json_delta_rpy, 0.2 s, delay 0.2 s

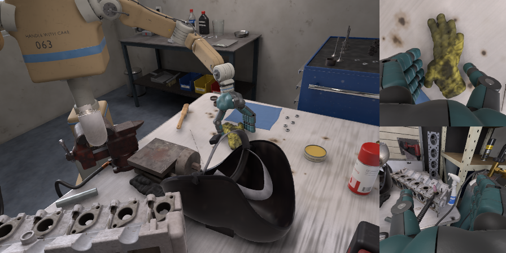R 628 -259 355, 87 48 -14, 49 -87 7, 156, tips 0 -96 181, 43 93 184, 14 93 184, -14 93 184, -43 93 184. L 343 714 43, 34 10 -93, 6 -100 -8, 108, tips 0 69 181, 43 -65 184, 14 -65 184, -14 -65 184, -43 -65 184. Camera 1256 400 673, -84 10 -53, 17 98 -9

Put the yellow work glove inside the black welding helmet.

{"left": {"grip": 0.54, "thumb": {"thumb_x": 0.0, "thumb_y": -1.6, "thumb_z": -0.2}, "index": {"index_x": 0.0, "index_y": 1.5, "index_z": 0.0}, "middle": {"middle_x": 0.0, "middle_y": 1.5, "middle_z": 0.0}, "ring": {"ring_x": 0.0, "ring_y": 1.5, "ring_z": 0.0}, "little": {"little_x": 0.0, "little_y": 1.5, "little_z": 0.0}}}
